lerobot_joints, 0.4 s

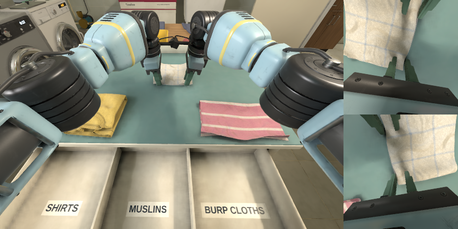R joints 128 -1 -86 27 -86 83 -63, 730 -63 816, 11 18 -98, 99 -1 11, 22. L joints 127 -6 -78 19 83 -86 -65, 730 53 815, 11 -13 -98, -99 1 -11, 22. Torso joints 251. Base. Head 0 48. Camera 238 0 1149, 67 0 -74, 0 -100 0
{"right_j1.pos": 128.5, "right_j2.pos": -0.9, "right_j3.pos": -86.1, "right_j4.pos": 27.0, "right_j5.pos": -86.3, "right_j6.pos": 83.2, "right_j7.pos": -62.5, "right_grip.pos": 20, "left_j1.pos": 127.4, "left_j2.pos": -6.4, "left_j3.pos": -77.9, "left_j4.pos": 19.4, "left_j5.pos": 83.2, "left_j6.pos": -85.8, "left_j7.pos": -65.4, "left_grip.pos": 20, "t1.pos": 251.1, "forward.pos": 0.0, "left.pos": 0.0, "turn_left.pos": 0.0, "pan.pos": 0.0, "tilt.pos": 48.1}

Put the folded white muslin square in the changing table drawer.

{"right_j1.pos": 128.3, "right_j2.pos": -1.2, "right_j3.pos": -86.3, "right_j4.pos": 26.4, "right_j5.pos": -86.8, "right_j6.pos": 81.7, "right_j7.pos": -63.1, "right_grip.pos": 11, "left_j1.pos": 127.2, "left_j2.pos": -6.2, "left_j3.pos": -78.1, "left_j4.pos": 19.8, "left_j5.pos": 82.5, "left_j6.pos": -84.1, "left_j7.pos": -65.4, "left_grip.pos": 11, "t1.pos": 251.0, "forward.pos": -0.1, "left.pos": 0.0, "turn_left.pos": 0.0, "pan.pos": 0.0, "tilt.pos": 48.1}
